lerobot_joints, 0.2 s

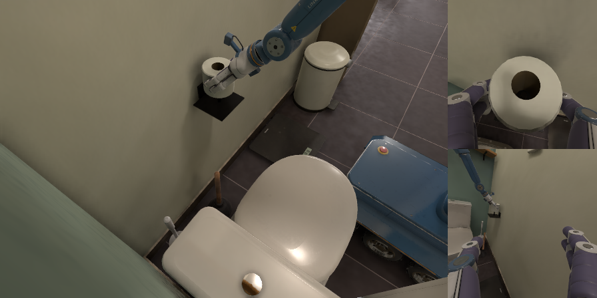R joints 98 41 70 78 -87 -83, 594 -328 902, 52 85 -6, 82 -48 31, 126, tips 0 -75 146, 12 74 147, -12 74 147. L joints 98 24 65 -19 15 100, 731 468 780, 70 18 -69, 25 -97 0, 83, tips 0 54 146, 12 -47 147, -12 -46 147. Torso joints 730. Camera 304 903 1287, 39 -41 -82, -74 -67 -2
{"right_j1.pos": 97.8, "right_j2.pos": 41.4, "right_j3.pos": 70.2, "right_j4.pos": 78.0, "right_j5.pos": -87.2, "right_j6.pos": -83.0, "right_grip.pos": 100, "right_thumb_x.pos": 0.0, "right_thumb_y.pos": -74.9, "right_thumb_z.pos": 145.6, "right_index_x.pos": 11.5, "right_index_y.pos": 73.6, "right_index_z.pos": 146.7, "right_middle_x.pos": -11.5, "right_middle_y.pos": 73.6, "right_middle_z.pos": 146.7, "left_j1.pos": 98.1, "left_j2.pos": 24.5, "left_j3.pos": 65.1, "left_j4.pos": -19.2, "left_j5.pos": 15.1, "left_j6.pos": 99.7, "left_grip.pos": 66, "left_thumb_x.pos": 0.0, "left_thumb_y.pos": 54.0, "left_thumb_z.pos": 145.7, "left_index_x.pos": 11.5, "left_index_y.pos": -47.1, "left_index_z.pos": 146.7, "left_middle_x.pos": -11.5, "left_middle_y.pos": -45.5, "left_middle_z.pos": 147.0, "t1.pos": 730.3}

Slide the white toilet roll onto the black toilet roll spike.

{"right_j1.pos": 97.8, "right_j2.pos": 41.4, "right_j3.pos": 70.2, "right_j4.pos": 78.0, "right_j5.pos": -87.2, "right_j6.pos": -83.0, "right_grip.pos": 100, "right_thumb_x.pos": 0.0, "right_thumb_y.pos": -74.9, "right_thumb_z.pos": 145.6, "right_index_x.pos": 11.5, "right_index_y.pos": 73.6, "right_index_z.pos": 146.8, "right_middle_x.pos": -11.5, "right_middle_y.pos": 73.6, "right_middle_z.pos": 146.8, "left_j1.pos": 91.9, "left_j2.pos": 23.0, "left_j3.pos": 59.3, "left_j4.pos": -21.8, "left_j5.pos": 15.7, "left_j6.pos": 105.0, "left_grip.pos": 55, "left_thumb_x.pos": 0.0, "left_thumb_y.pos": 46.4, "left_thumb_z.pos": 146.2, "left_index_x.pos": 11.5, "left_index_y.pos": -40.3, "left_index_z.pos": 146.5, "left_middle_x.pos": -11.5, "left_middle_y.pos": -39.3, "left_middle_z.pos": 146.3, "t1.pos": 730.3}
